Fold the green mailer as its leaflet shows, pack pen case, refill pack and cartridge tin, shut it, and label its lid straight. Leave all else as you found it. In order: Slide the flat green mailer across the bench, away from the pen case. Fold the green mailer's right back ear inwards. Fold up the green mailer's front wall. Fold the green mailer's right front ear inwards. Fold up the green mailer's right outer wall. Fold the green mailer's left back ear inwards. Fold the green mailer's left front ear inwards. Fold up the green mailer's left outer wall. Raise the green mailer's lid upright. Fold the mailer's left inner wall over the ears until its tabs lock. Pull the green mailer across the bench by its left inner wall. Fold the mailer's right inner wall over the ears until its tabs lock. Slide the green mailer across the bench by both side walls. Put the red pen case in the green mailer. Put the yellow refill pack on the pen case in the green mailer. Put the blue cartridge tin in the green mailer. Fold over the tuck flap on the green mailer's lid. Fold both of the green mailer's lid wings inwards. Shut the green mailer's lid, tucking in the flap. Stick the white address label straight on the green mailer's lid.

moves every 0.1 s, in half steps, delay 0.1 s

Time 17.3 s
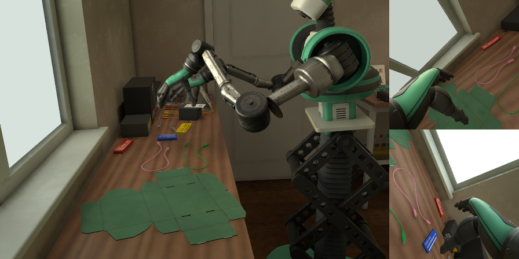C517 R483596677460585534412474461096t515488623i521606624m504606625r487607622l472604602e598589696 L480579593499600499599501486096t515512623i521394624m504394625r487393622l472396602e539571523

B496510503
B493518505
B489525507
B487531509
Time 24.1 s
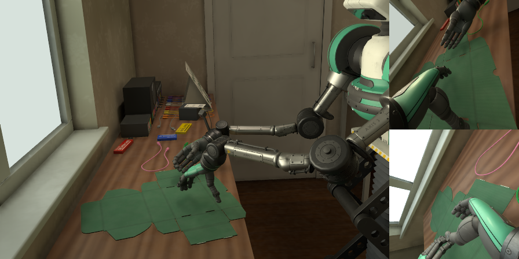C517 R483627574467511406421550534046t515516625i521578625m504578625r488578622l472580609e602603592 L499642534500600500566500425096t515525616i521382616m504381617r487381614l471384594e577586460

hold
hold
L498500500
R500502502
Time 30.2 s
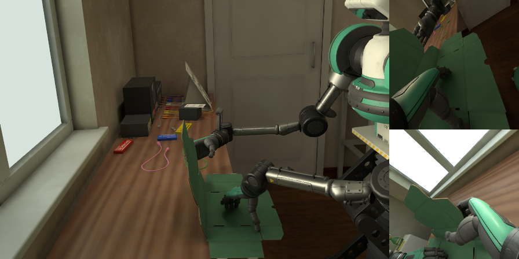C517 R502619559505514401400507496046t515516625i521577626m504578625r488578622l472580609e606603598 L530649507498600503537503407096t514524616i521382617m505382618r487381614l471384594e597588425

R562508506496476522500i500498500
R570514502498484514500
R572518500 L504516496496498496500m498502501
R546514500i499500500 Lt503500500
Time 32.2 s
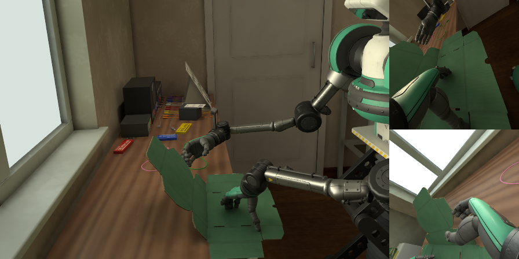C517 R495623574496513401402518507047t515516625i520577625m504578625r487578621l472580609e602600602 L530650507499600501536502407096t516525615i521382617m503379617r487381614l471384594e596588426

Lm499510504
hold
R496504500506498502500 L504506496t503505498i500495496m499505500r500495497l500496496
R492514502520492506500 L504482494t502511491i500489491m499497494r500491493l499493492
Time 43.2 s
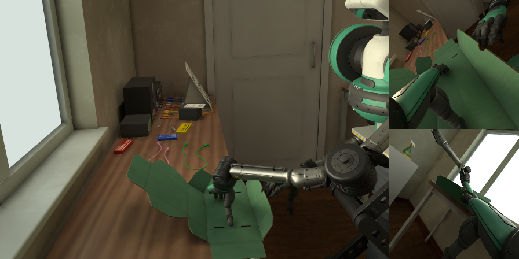C517 R565663545449574456443433453096t515464606i521630607m505630608r488631604l469625583e669602592 L517652520499600501504501400096t515537605i521370607m504370608r487369605l469375583e581587447

R520498592510542488500e558466470 Lt499500499
R502494588508536488500
R480490580506528490500
R456478556504514496500
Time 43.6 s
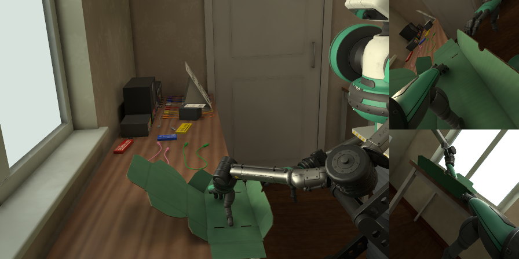C517 R568662565447581476426441468096t515464606i521630607m505630608r488631604l469625583e681594589 L517652519499600502504502400096t514537605i521370607m504370608r487369605l469375583e581588447

R440468530502500500500
R430466512500486500500
R428470504500478500500e418500608 Lt501500500
R434476492500472500500m499501500
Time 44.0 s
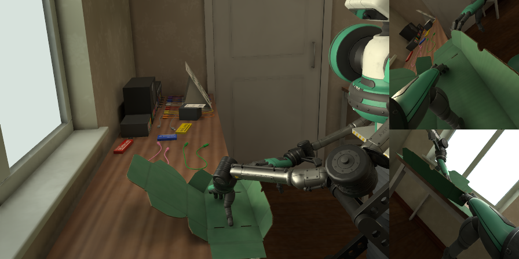C517 R555656571448582475426442465096t515464606i521630607m505630608r488631604l469625583e673595603 L517652519499600502504502400096t514537605i521370607m504370608r487369605l469375583e581588447

R442480480500468500500 Lt501501499
R454486466500468500500
R468490458500468500500i501502499
R488498450500474500500i501503498 Lm501502502
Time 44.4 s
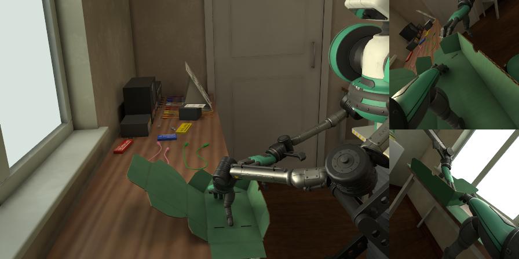C517 R544652566455582464436442449096t515464606i520628608m504631608r488631604l469625583e655595619 L517652519499600502504502400096t515537605i521370607m504370608r487369605l469375583e581587447

R504506448500480500500
R508506466
R502502494
R494498526500506498500i501500500e502492510
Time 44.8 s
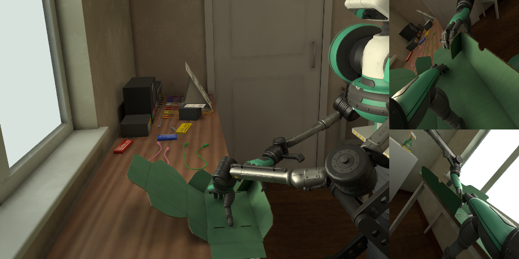C517 R544652557459582459443442442096t515464606i521631606m504631608r488631604l469625583e648596620 L517652520499600502504502400096t515537605i521370607m504370608r487369605l469375583e581587447

R490494550500514498500e512488512 Lm501501502
R506500558500524500500i501499501e544490494
R524508552500532500500e568494476
R522508532500524500500i500499501e550498478
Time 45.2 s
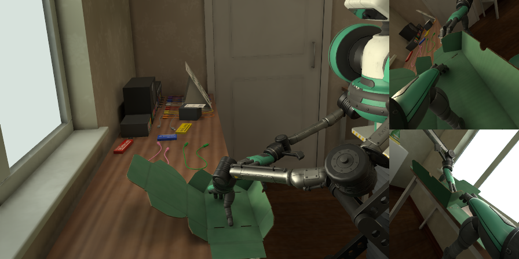C517 R545652568455582464435442450096t515464606i522631606m504631608r488631604l469625583e652594621 L517652520499600502504502400096t515537605i521370607m504369608r487369605l469375583e581587447

hold
hold
R498502500 Lm502503503
hold
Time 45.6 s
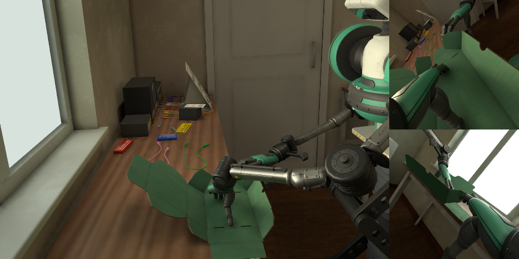C517 R547653570452582468432442455096t515464606i521630607m504631608r488631604l469625583e659594618 L517652520499600501504502400096t515537605i521370607m504369608r487369605l469375583e581587447

Lm501503503
R506510498498506506500
R518526498492518518500e556540388
R530538498488528528500e562544344 Lt499500500
R536550496488536534500e540534330
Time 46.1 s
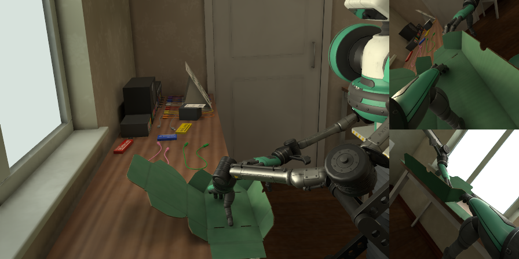C517 R548655570445578468433437461096t515464606i521630607m504631608r488631604l469625583e664598607 L517652520499600502504502400096t515537605i521370607m504369608r487369605l469375583e581587447

R536562494486540536500e506526340
R522578492488534530500e466528398 Lm501504503
R498592494492522520500e430534462
R460574498498510510500e412534494
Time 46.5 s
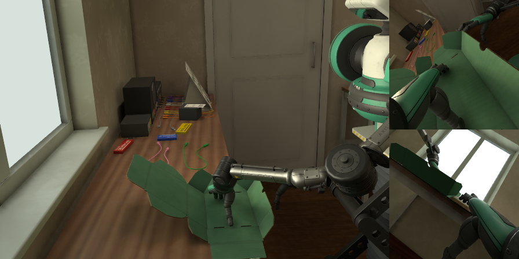C517 R555667569421558479444418485096t515464606i521630607m504631608r488631604l469625583e666605576 L517652519499600502504502400096t514537605i521370607m504369608r487369605l469375583e581587447

R428540500500502502500e416526502 Lt501500500
R438494504500496496500e464510504
R470454512502490492500e520494508
R488438514504480492500 Lm501504504
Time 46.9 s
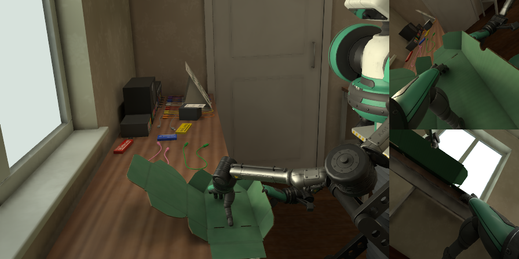C517 R543676569418554480448416488096t515464606i521630607m504631608r488631604l469625583e651611575 L517652520499600502504502400096t515537605i521370607m504369608r487369605l469375583e581587447

R484442508502470494500
R478452498502464494500
R476460492502462494500
R480466486504462494500e472494566
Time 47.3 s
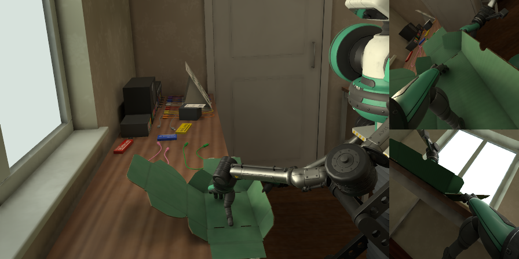C517 R541664570427559466447419475096t515464606i521628608m504630608r488631604l469625583e655608588 L517652520499600502504502400096t515537605i521370607m504369608r487369605l469375583e581587447

R486472480504462494500i500503498e468492556
R492480462504472494500i501503498 Lm501505503
R496490446504486496500i502504497
R500496456502494498500
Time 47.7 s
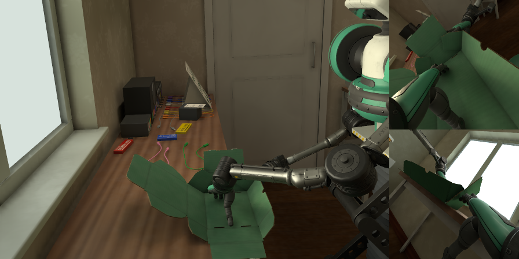C517 R538658565440563451451422460096t515464606i519628608m504631608r488631604l469625583e649607600 L517652520499600502504502400096t515537605i521370607m504369608r487369605l469375583e581587447

Ri504503498 Lt499500500
R500504518500502500500
R502510550498508502500i506502499 Lm500505504
R532510552498516504500
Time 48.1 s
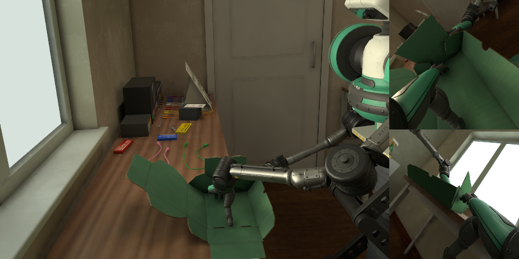C517 R538658561441563450452423459096t515464606i519631606m504631608r488631604l469625583e649607599 L517652519499600502503502400096t515537605i521370607m505369608r487369605l469375583e581587447

R570504532498522504500e580484474
R582482524500520504500
R568454530500514502500i501500501
R546434536500508500500i498499501 Lm500505504
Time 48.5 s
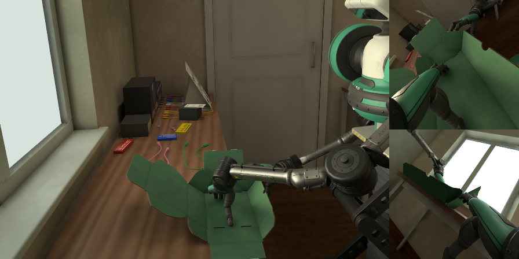C517 R550657570433561457449421467096t515464606i523631606m504631608r488631604l469625583e663604595 L517652519499600502503502400096t514537605i521370607m504369608r487369605l469375583e581587447

R530426538i498498501e554458526 Lt501500500
R516446526i498498501e532470524
R504478510e510490510
hold
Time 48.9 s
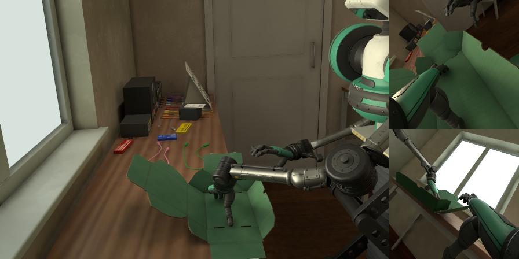C517 R558643577432561459448421469096t515464606i522630607m504631608r488631604l469625583e675596598 L517652519499600502503502400096t515537605i521370607m504369608r487369605l469375583e581587447

hold
hold
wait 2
R498502502
hold
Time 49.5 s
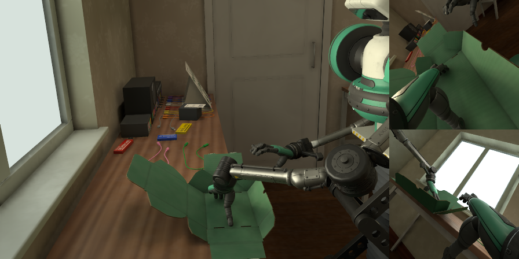C517 R558643577432561459448420469096t515464606i521629607m504631608r488631604l469625583e675596599 L517652519499600502503502400096t515537605i521370607m504369608r487369605l469375583e581587447

hold
R484466470508476494500t500502501i500499501m500498501r500499502l501498502 L504488496t500498502i500503502r500502502l500501502
R470432438518454486500t500505505i500495505m500495505r500495505l501496505e446458636 L502458488496496496500t500492508i500509507m500509507r500508506l502506507
R468420424522444482500i500495504 L496446454506476490500t500487511i500513510m500511509r500512510l503509510e512484442
R472422422522444482500i500494504m500495504r500494505 L496454414514454482500i500512509m500511509r500512509l502509510
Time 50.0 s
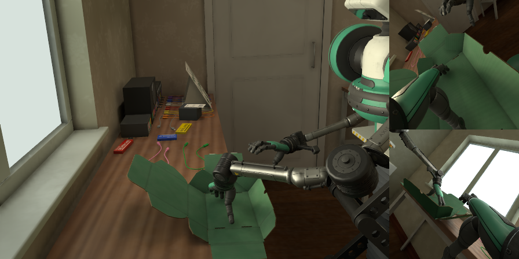C517 R555636571442567453450425456096t515466608i521628609m504629610r488629606l470623585e670592613 L518648518500600501504501400096t515535607i521373610m504375612r487372607l470377586e581586445

R474426424520448484500t500502502i500496503m500495503r500496503l501496504 L498462398516448478500t500492505i500512508m500512508r500512508l501510509
R476432430520452486500t500502502l501497503e362444572 L496464402518452480500t501495503i500512507m500513507r500513508l500511509
R472448440522460488500i500501499m501500500e380476528 L496470414516456482500t500496502i500511506m500513504r500512505l500511507
R464466444524468490500t500506503i500497501m500498501e394510494 L498474424514460484500t500496502i500511504m500512502r500512503l500511507
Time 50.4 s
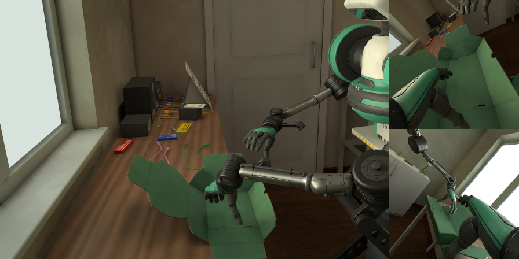C517 R550621555471580448465440428096t515470612i521622613m504623614r488623611l471619590e641578638 L517639499511598515539509408096t515523617i521389621m504389623r487388619l472391599e590584427

R458476444526472492500t500501500i500499501m500500501e400538466 L498474430512464486500t500495503i500510502m500510501r500511501l500509505
R444486438534474496500t500503501i500498501m500499500e392558436 L492476426514460484500t500492505i500508501m500512501r500512500l500505503
R426500424544476498500t500510505i500495503m500497501e368556408 L484478416516452480500t500493504i500510500m500513500r500512500l500504502
R414516414550478500500t500499500i500501500m500499501e352530392 L460490424518446478500t500491503i500513500m500512500r500512500l501507503
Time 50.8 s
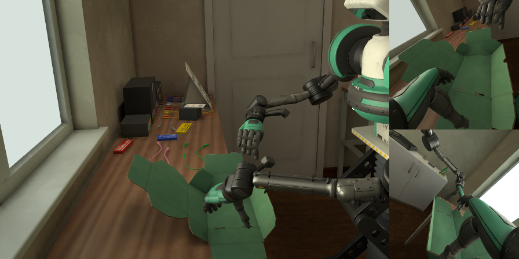C517 R541616543486591462480460411096t515473614i521621614m504622615r488623611l471619590e618584632 L516633484516594529566512426096t515516621i521402625m504404625r487403622l472402606e599581417

R412526414552480502500t500503502i500498501m500498501 L430510446520444478500t500488502i500512500m500512500r500512500l501510503
R428550430542484502500t500494497i500503499m500502500 L408526468520444478500i500512500m500505500r500510500l500511502
R456584458524490502500t500496497i500502499 L400534480520444478500t500489500i500505500m500505500r500505500l500506501
R482610482510494502500 L416542510516452482500t500488500i500505500m500503500r500503500l500504500
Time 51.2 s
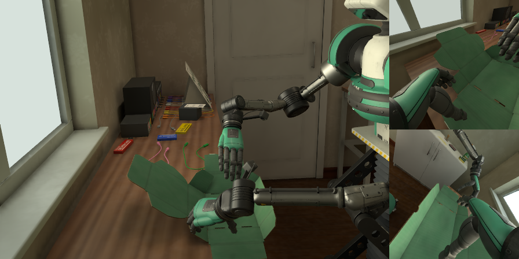C517 R524623527491599495495495400096t515476616i521619615m504620616r488623611l471619591e588587608 L503634472514586549592507461070t515503624i521417625m504419625r488419622l473413609e598582418

R496620496 L450554556508468490500t500489500m500503500l500504500
R502602502 L478548566504482496500t500488500
R502566502 L492526538t500492500i500505500m500503500
R500538500 Lt502477496i500513498m500507498
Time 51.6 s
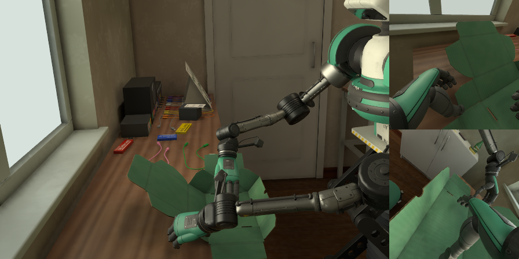C517 R521647525491600500498500400096t514473614i521621614m504622616r488623611l471619591e588592600 L490643479508579560599500486053t515490625i521422625m504422625r488421622l473419609e590586430

R502530498 Lt500498500i500499500m499500500
R502524500 Lm500497500
R504524504500500500500 Lm500496501
R502524504t502499499
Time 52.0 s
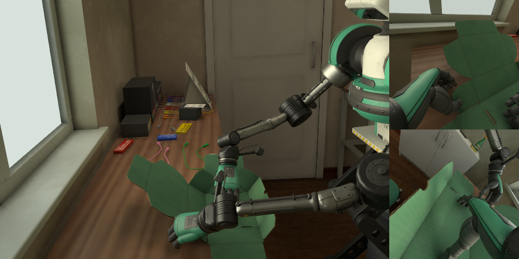C517 R521651524489599500497499400096t514473614i521622614m504622615r488623611l471619591e589593598 L490644480507580560599501487041t515481624i521425625m504424625r488421622l472419609e590587431

hold
Rt503498500
Rt504499500
hold
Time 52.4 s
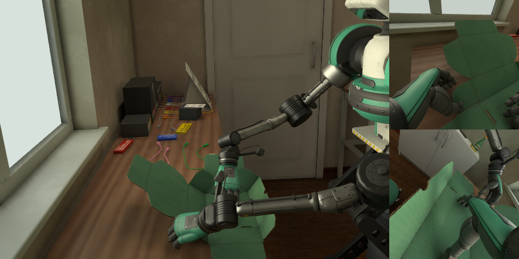C517 R521651524489599500497499400096t514471613i521622614m504623615r488623611l471619591e589593598 L490644480507580560599501487047t515484625i521422625m504422625r488421622l472419609e590587431

hold
Rt503501500 L496502500
hold
Rm500499502 L496500502
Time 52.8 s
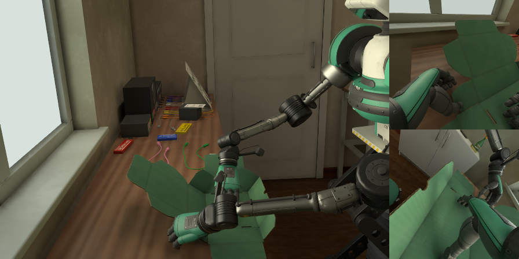C517 R521651524489599500498499400096t515471613i521622614m504623614r488623611l471619591e589593598 L490644480507580560599501487047t515484625i521422625m504422625r488421622l472419609e590587431

Rt501502502i500498501m500499501
Rt501508505i500495503m500498501 L502500500
Rt501514508i499492504m500496502 L522502492496500500500
Rt501516508i500492504m500495502 L544500486e536492452
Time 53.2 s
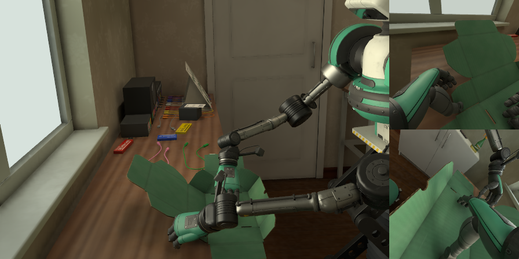C517 R521651524489599500497499400096t514471613i521620615m504622614r488623611l471619591e589593598 L491644480507580560599501487047t515484625i521422625m504422625r488421622l472419609e590587430

Rt501514507i500493503 L554492490502500498500e544492446
Rt501512505i500494502m500496501 L552482498510498498500
Rt501509505i500496502 L550478508512496498500i500501500
Rt502508504m500497502 L550476516508496498500
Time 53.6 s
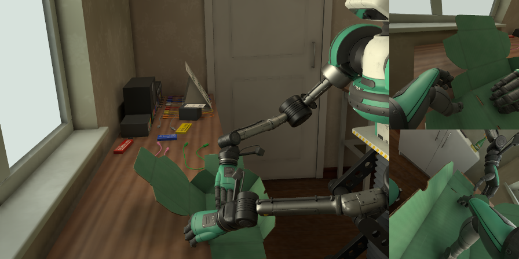C517 R521651524489599500497500400096t514472614i521620614m504623614r488623611l471619591e589593598 L502641479506578562599501488048t515484625i521421625m504422625r488421622l472419609e599586420

Rt501507504i500497502 L546480526504496498500
Rt501506503 L538484536502496498500i501503500
Rt501505503i500498501 L524486546500494498500
Rt501504502m500498501 L508486554500494498500
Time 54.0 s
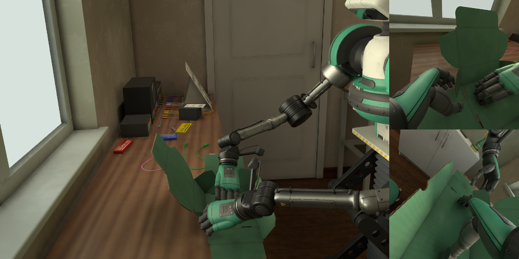C517 R521651524489599500497499400096t514471613i521620615m504622615r488623611l471619591e589593598 L512637485504577564600500492048t515484625i521421625m504422625r488421622l472419609e606583413

Ri500499500 L492490556500494500500i500503500
Rt501503502 L478494556500492500500
L470502552500492500500
Rt501505503 L466508544500494500500
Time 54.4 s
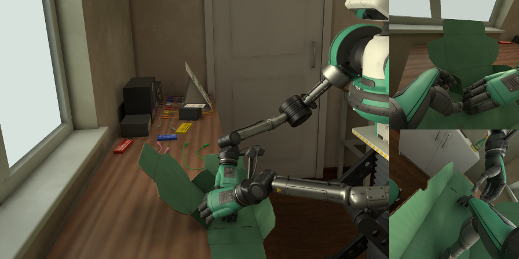C517 R521651524489599500497500400096t514471613i521621614m504623614r488623611l471619591e589593598 L510634497501577564600500498046t515484625i521424625m504422625r488421622l472419609e605587418

Rt501506504i500497502 L478510526i500499500
Rt501507504m500497502 L490504504500498500500i500498500
L502494468
L508488436i500498500
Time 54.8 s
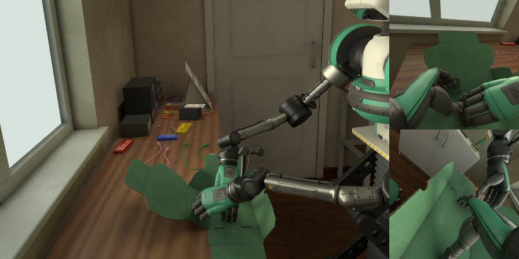C517 R521651524489599500497500400096t514471613i521621615m504622614r488623611l471619591e589593598 L506635501499577564600501501046t515484625i521424625m504422625r488421622l472419609e601590424

L506488422i500498500
Rt501506503 L500490420
Rt501505503i500498501 L496492422
Rm501498502 L494494426
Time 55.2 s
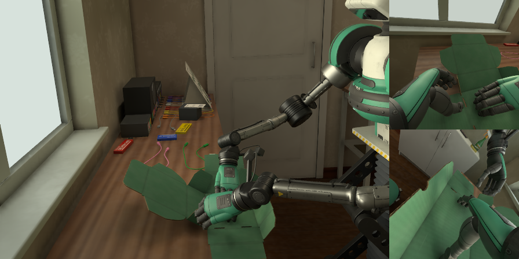C517 R521651524489599500497499400096t514471613i521620615m503622614r488623611l471619591e589593598 L508632484499577564600501501047t515484625i521422625m504422625r488421622l472419609e606584414

L496496454
Rt501504502 L496498484
Rm500498501
Ri500499500
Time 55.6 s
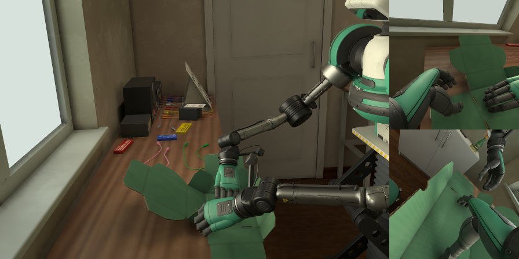C517 R521651524489599500497499400096t514471613i521620615m504622615r488623611l471619591e589593598 L507631476499576564600501501047t515484625i521422625m504422625r488421622l472419609e608580410

Rt501503502
hold
Rt501506504i500497502 L526510494492502508500t500505500i500495500m500494500r500495500l500495500
Rt501508504m500497502 L574520482480504522500t500511500i500489500m500489500r500489500l500490499
Rt501508504i500496502m500497502 L602524478474504530500t500516500i500485500m500484500r500484500l500487498
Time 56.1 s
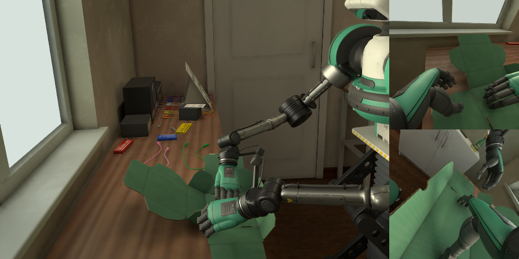C517 R521651524489599500497500400096t514471613i521620614m504622614r488623611l471619591e589593598 L511633474496579561600506500053t515487625i521419625m504419625r488419622l472416609e610580409

L596520484476506530500t500518500i500486500m500483500r500485500l500487496
Rt501507504i500497502 L584518488480506526500t500518499i500486500m500483500r500486500l500487494
Rt502506504 L580518488480504524500t500517495i500483496m500483497r500484497l500489494
L580520486480504526500t500517492i500482492m500483493r500484495l500487492
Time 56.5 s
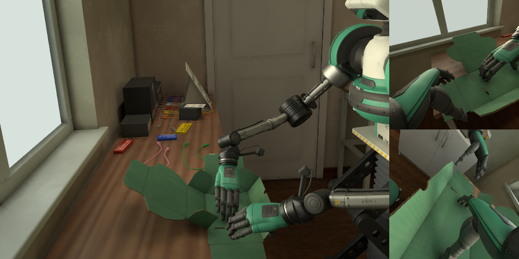C517 R521651524489599500497499400096t514471613i521620615m504622614r488623611l471619591e589593598 L532637470479586546596527493096t515510624i521399625m504397626r487399622l472400605e629576402

Rt501506503i500498501 L578520482480504526500t500515492i500484490m500485491r500485492l499484489
Rt501505502m500498501 L588522480478504528500t501516489i500482487m500482487r500481487l498483486
Rt501504502i500499500 L604526476472504532500t500514489i500485488m500488491l497485485
Rt501503501m500498501 L612538478470504534500i500489490m500491492r500490493
